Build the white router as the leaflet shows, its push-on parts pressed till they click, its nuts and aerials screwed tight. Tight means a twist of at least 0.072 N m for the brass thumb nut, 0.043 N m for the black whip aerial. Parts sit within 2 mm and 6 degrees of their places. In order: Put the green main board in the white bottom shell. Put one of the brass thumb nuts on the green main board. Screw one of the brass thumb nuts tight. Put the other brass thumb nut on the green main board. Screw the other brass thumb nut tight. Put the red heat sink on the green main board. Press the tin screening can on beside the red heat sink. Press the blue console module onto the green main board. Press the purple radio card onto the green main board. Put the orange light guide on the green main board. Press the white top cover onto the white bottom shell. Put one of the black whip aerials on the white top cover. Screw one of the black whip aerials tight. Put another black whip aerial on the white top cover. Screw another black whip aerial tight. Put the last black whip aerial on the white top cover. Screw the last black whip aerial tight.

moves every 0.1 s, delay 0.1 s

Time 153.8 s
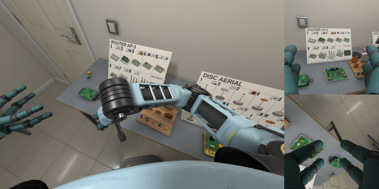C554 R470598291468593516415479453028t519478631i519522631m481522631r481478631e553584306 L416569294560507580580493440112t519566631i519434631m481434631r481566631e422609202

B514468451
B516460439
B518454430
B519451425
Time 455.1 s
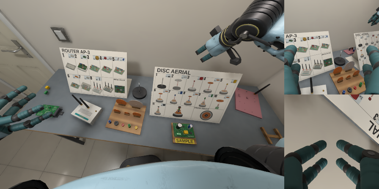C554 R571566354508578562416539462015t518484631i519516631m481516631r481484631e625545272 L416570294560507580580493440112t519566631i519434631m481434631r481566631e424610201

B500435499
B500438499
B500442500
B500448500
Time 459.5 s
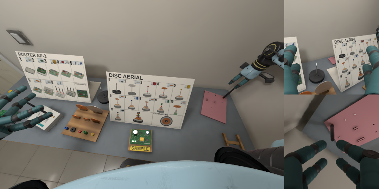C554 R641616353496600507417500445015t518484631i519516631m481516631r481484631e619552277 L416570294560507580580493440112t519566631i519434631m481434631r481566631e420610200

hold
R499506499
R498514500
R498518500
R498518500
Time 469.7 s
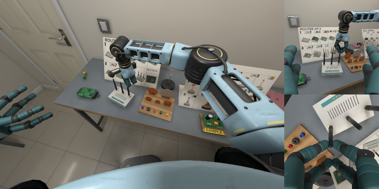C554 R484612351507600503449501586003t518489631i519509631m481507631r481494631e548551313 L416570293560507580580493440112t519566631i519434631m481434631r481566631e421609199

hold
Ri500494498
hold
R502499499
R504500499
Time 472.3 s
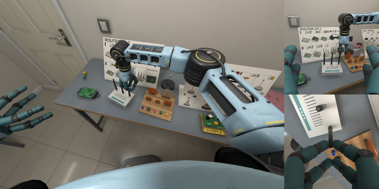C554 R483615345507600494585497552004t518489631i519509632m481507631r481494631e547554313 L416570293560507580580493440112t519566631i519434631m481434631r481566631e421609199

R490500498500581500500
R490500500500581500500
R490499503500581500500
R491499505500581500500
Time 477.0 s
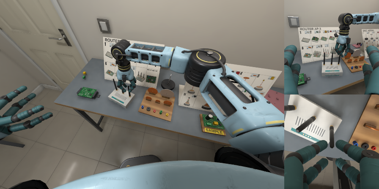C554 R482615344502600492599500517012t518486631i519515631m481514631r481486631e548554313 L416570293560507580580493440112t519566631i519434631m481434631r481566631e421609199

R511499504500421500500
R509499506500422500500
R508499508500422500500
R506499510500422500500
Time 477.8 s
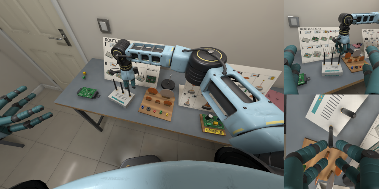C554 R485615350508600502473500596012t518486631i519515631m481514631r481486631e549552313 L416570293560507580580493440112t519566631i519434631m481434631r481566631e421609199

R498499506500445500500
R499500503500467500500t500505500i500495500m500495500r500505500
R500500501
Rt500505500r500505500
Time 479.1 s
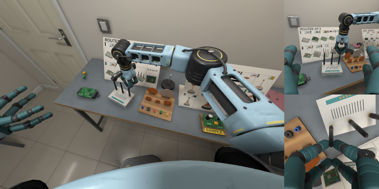C554 R484615352507600506439500579004t519489631i519509631m481507631r481494631e549552313 L416570293560507580580493440112t519566631i519434631m481434631r481566631e421609199

R504500489500573500500
R502500488500577500500
R499499488500578500500
R497499488500578500500
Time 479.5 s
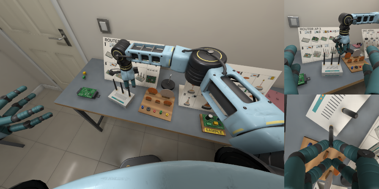C554 R485615348508600499510500599003t519489631i519509631m481507631r481494631e548553313 L416570293560507580580493440112t519566631i519434631m481434631r481566631e421609199

R495500489500578500500
R493500491500578500500
R492500492500579500500
R490500495500579500500e498499500
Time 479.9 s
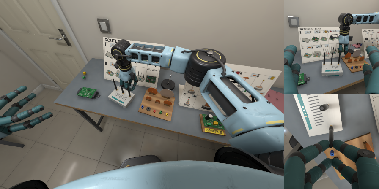C554 R483615345505600493581500559003t519490631i519509631m481507631r481494631e548554313 L416570293560507580580493440112t519566631i519434631m481434631r481566631e421609199

R490500497500579500500
R489499500500578500500
R490499502500578500500
R490499504500578500500
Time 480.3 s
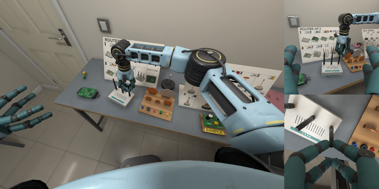C554 R480615345499600492598499479003t519490631i519509632m481507631r481494631e548553313 L416569293560507580580493440112t519566631i519434631m481434631r481566631e421609200

R492500506500579500500
R493500508500579501500
R495500509500578501500
R498499510500578501500
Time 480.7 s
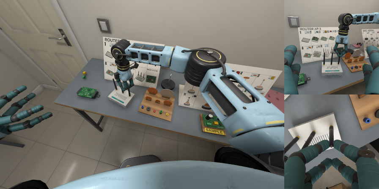C554 R477615347493600495550499413003t519490631i519510632m481507631r481494631e548553313 L416569293560507580580493440112t519566631i519434631m481434631r481566631e421609200

R500499510500578500500
R503499510500578500500
R504500510500579500500
R507500509500579500500
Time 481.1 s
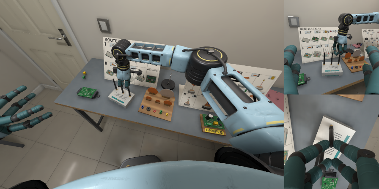C554 R477615350492600502470500405003t519490631i519509632m481507631r481494631e549552313 L416569293560507580580493440112t519566631i519434631m481434631r481566631e421609199

R509500508500579500500
R511499505500578500500
R511499504500574500500t500503499i500495498m500497499r500503499
R509499502501555500500t500501500i500498500m500499500r500501500
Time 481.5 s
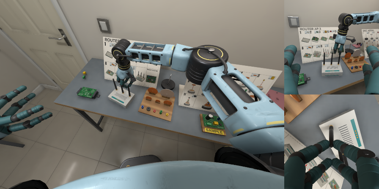C554 R479615353496600507409500459003t519490631i519509631m481507631r481494631e549551313 L416569293560507580580493440112t519566631i519434631m481434631r481566631e421609199

R506499500501533500500t500499500i500501500m500501500r500499500
Rt500497500i500503500m500503500r500497500
R502500499t500495500i500505500m500505500r500495500
hold
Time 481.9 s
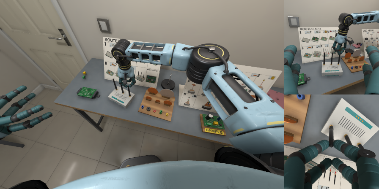C554 R481615353499600509400500496007t519488631i519511632m481509631r481492631e549550313 L416569293560507580580493440112t519566631i519434631m481434631r481566631e421609199

Rt500498500m500505500r500495500
Rr500496500
Ri500500499
hold
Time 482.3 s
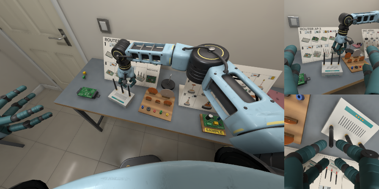C554 R481615353500600509400500497014t519485632i519515632m481514631r481486631e549550313 L416569293560507580580493440112t519566631i519434631m481434631r481566631e421609199

hold
R498499498500477500500
R494499497500453500500
R492499495500434500500
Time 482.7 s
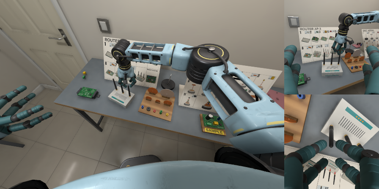C554 R480615353498600508402500479013t519485632i519514631m481514631r481486631e549551313 L416569293560507580580493440112t519566631i519434631m481434631r481566631e421609199

R491499494500426500500
R493499492500423500500
R494500490500422500500
R497500488500421500500
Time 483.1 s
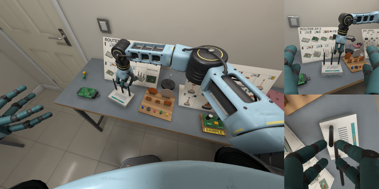C554 R477615351493600504447500415013t519485632i519514631m481514631r481486631e549552313 L416569293560507580580493440112t519566631i519434631m481434631r481566631e421609199

R499500488500421500500
R501499488500421501500
R503499488500422501500
R505499488500422500500
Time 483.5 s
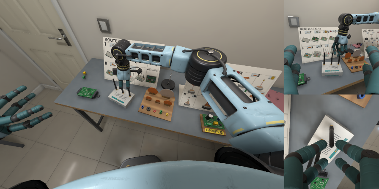C554 R477615348492600497528500404013t519485632i519514631m481514631r481486631e549553313 L416569293560507580580493440112t519566631i519434631m481434631r481566631e421609199

R508499489500422500500
R510500491500422500500
R511500493500421500500
R512500496500421500500
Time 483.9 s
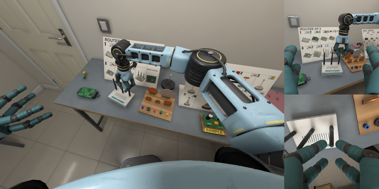C554 R479615345497600492590500456013t519485632i519514631m481514631r481486631e549554313 L416569293560507580580493440112t519566631i519434631m481434631r481566631e421609199

R512499498500421500500
R513499500500422500500
R512499502500422500500
R511500505500422500500
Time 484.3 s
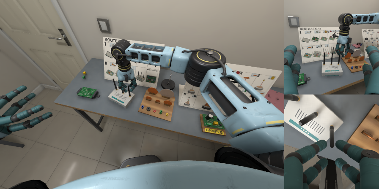C554 R483615345503600493593500538013t519485632i519514631m481514631r481486631e549553313 L416569293560507580580493440112t519566631i519434631m481434631r481566631e421609199

R510500507500422500500
R508499508500422500500
R506499509500422500500
R504499510500421499500
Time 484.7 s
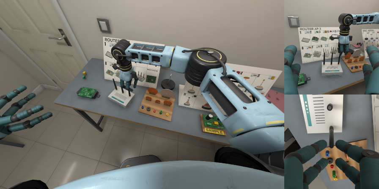C554 R485615347508600497534500594013t519485632i519514631m481514631r481486631e549553313 L416569293560507580580493440112t519566631i519434631m481434631r481566631e421609199

R502499511500421499500
R499499510500421500500
R497499509500426500500
R498499506500445500500
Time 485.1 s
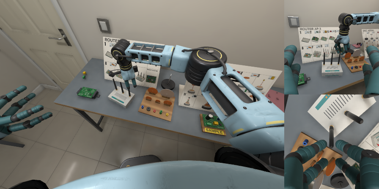C554 R485615351507600504453500588013t519485632i519514631m481514631r481486631e548552313 L416569293560507580580493440112t519566631i519434631m481434631r481566631e421609199

Rt500506500i500495500m500495500r500505500
R500500501500486500500
Rt500506499m500495500r500505500
Rt500506499i500495500m500495500r500505500
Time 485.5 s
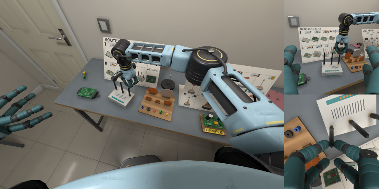C554 R484615352506600506431500572005t519490632i519511631m481510631r481490631e548552313 L416569293560507580580493440112t519566631i519434631m481434631r481566631e421609199

Rt500501500i500501500m500495500r500505500
Rt500501500i500499500m500497500r500503500
Rt500504498i500494497m500496498r500504498
hold
R501499499500504500500t500506498i500493498m500495498r500505498
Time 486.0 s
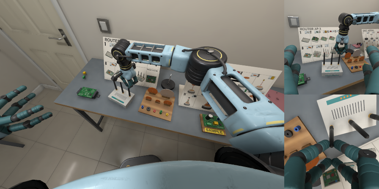C554 R484615352506600506431500572004t519490631i519510631m481507631r481493631e548552313 L416569293560507580580493440112t519566631i519434631m481434631r481566631e421609199

R503499496500523500500m500496498
R505499493500546500500
R505499490501564500500r500504498
R504500489501573500500
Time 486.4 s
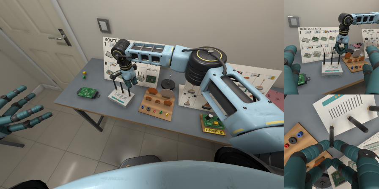C554 R485615351508600503461500592003t518491632i519510632m481507631r481494631e548552313 L416569293560507580580493440112t519566631i519434631m481434631r481566631e421609199

R502500488500577500500
R500500488500578500500
R497500488500579500500
R495500489500578500500e498499500
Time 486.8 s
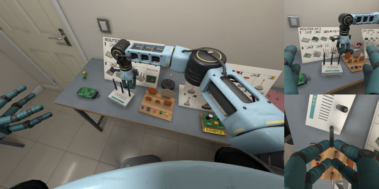C554 R485615347508600497541500591003t518491632i519510632m481506631r481494631e548553313 L416569293560507580580493440112t519566631i519434631m481434631r481566631e421609200

R493500491500578500500
R492499492500578500500
R491499495500579500500
R490500497500579500500
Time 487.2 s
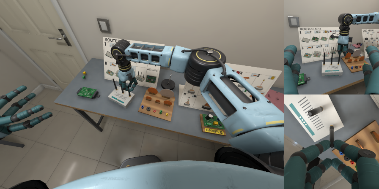C554 R482615345503600492595500531003t518491632i519510632m481506631r481494631e548553313 L416569293560507580580493440112t519566631i519434631m481434631r481566631e421609199

R490500499500579500500
R490500501500578500500
R491500503500578500500
R492500506500578500500
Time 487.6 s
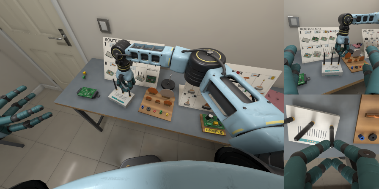C554 R478615345496600492587499450003t518491632i519510632m481506631r481494631e548553313 L416569293560507580580493440112t519566631i519434631m481434631r481566631e421609199

R494499507500578500500
R496499509500579501500
R498499510500579501500
R500500510500579501500
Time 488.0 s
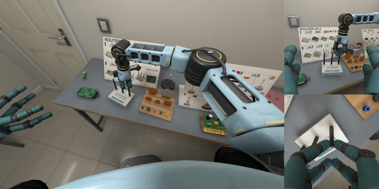C554 R476615348492600498521499402003t518491632i519510632m481506631r481494631e549553313 L416569293560507580580493440112t519566631i519434631m481434631r481566631e421609199

R502500510500578500500
R504500509500578500500
R506499508500578500500
R508499507500579500500
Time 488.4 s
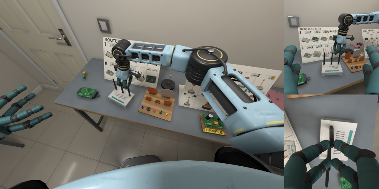C554 R477615351493600504442499419003t518491632i519510632m481506631r481494631e548552313 L416569293560507580580493440112t519566631i519434631m481434631r481566631e421609199

R510500506500579500500
R511500504500575500500t500503499i500495498m500497499r500503499
R509500502501555500500t500501500i500498500m500499500r500501500
R505499501501533500500t500499500i500501500m500501500r500499500
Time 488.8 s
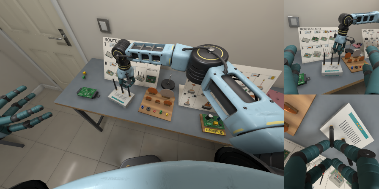C554 R480615353498600508401500484004t518490632i519510632m481507631r481493631e548551313 L416569293560507580580493440112t519566631i519434631m481434631r481566631e421609199

Rt500497500i500504500m500503500r500497500
Rt500495500i500506500m500505500r500495500
Rt500495499i500505499m500506500r500494500
R502500499t500497499i500502499m500505500r500495500
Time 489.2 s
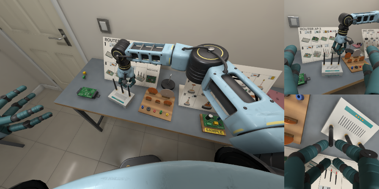C554 R480615353500600509400500497013t518486632i519515632m481511631r481489631e548550313 L416570293560507580580493440112t519566631i519434631m481434631r481566631e421609199

Rt500499499
Ri500499500m500502500r500498500
Rt500501500
hold
R501499499
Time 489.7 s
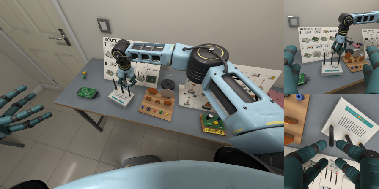C554 R481615353500600509400500497013t518486631i519515631m481514631r481486631e548550313 L416569293560507580580493440112t519566631i519434631m481434631r481566631e421609199

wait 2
R498499498500476500500
R494499497500453500500
R492500495500434500500
R491500494500426500500
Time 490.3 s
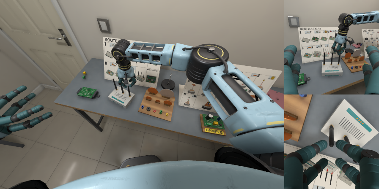C554 R479615353497600508405500470013t518486631i519515631m481514631r481486631e548551313 L416569293560507580580493440112t519566631i519434631m481434631r481566631e421609199

R493499492500423500500
R494499490500422500500
R497499488500422500500
R499500487500422501500
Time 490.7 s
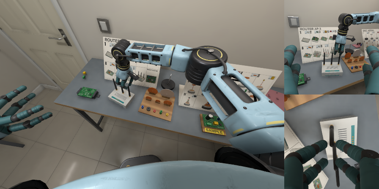C554 R477615351493600503456500410013t518486631i519515631m481514631r481486631e548552313 L416569293560507580580493440112t519566631i519434631m481434631r481566631e421609199

R501499487500421501500
R503500488500421501500
R506499489500421500500
R508500490500422500500
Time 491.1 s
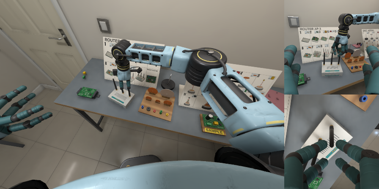C554 R477615347492600497538500407013t518486631i519515631m481514631r481486631e549553313 L416569293560507580580493440112t519566631i519434631m481434631r481566631e421609199

R509499491500422500500
R511500493500422500500
R512499495500421500500
R513500498500421500500
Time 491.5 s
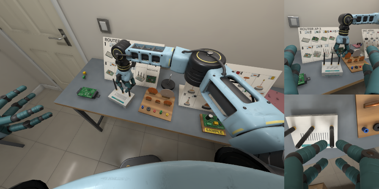C554 R479615345497600492594500466013t518486631i519515631m481514631r481486631e548554313 L416569293560507580580493440112t519566631i519434631m481434631r481566631e421609199

R513499500500421500500
R512499502500422500500
R511499505500422500500
R510500507500422500500
